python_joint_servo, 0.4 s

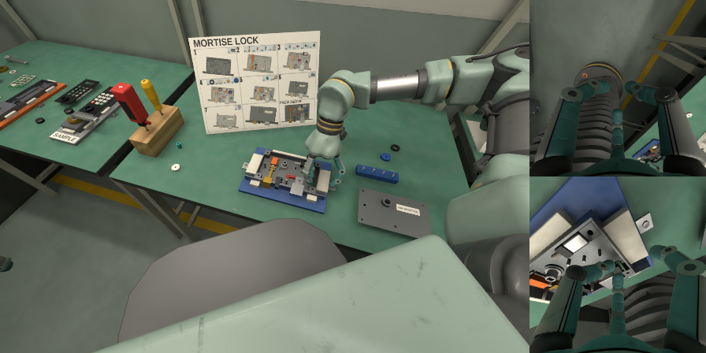R joints 98 56 -115 114 -98 86 32, 374 -255 47, -27 18 -95, -96 8 28, 41, tips 0 -13 146, 50 29 147, -12 7 146. L joints 110 89 -95 129 -125 126 16, 301 427 170, 0 0 -100, 94 33 0, 41, tips 0 21 147, 18 -11 147, -37 -22 146. Torso joints 316. Base. Camera 93 -20 539, 54 -17 -82, -29 -96 0
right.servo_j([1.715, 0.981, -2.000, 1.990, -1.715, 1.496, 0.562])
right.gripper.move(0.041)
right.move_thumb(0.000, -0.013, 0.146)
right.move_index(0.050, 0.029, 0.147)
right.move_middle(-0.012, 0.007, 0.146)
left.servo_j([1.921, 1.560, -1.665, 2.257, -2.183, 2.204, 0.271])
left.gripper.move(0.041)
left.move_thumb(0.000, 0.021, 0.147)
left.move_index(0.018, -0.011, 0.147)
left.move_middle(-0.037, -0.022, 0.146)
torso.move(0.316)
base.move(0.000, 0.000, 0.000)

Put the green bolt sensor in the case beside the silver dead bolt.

right.servo_j([1.693, 0.982, -2.001, 1.980, -1.716, 1.477, 0.553])
right.gripper.move(0.026)
right.move_thumb(0.000, -0.011, 0.145)
right.move_middle(-0.009, 0.003, 0.144)
left.move_index(0.019, -0.011, 0.147)
